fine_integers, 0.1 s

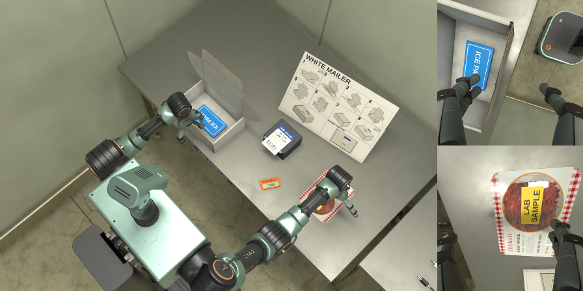R 648 -263 888, 9 -10 -99, -4 99 -11, 126, tips 0 -93 134, 12 74 146, -12 74 146. L 425 320 928, 9 -3 -100, -96 -26 -8, 100, tips 0 59 145, 12 -58 147, -12 -58 147. Base. Camera 3 -410 2672, 24 32 -92, 74 -67 -4
64813,-26333,88831,-649,30477,-1598,12610,0,-9319,13431,1151,7404,14643,-1151,7436,14631,42472,32008,92767,-24662,18877,-1346,9972,0,5912,14544,1152,-5781,14681,-1151,-5758,14651,0,0,0

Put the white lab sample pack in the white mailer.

64807,-26101,88816,-645,30529,-1425,12610,0,-9407,13363,1151,7383,14654,-1152,7452,14585,42468,31996,92768,-24661,18876,-1350,10070,0,5924,14542,1151,-5814,14676,-1152,-5791,14646,-1,7,0
